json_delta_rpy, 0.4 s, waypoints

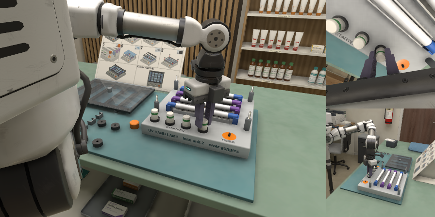R 658 -103 79, 0 0 -100, 76 -65 0, 19. Base. Camera 145 -184 394, 82 32 -48, 36 -93 1

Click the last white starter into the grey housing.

{"arm": {"position": {"x": -0.1, "y": 0.1, "z": 5.0}, "rotation": {"roll": -0.1, "pitch": -0.4, "yaw": 0.0}, "grip": 0.30}, "base": {"forward": 0.0, "left": 0.1, "turn_left": 0.0}}
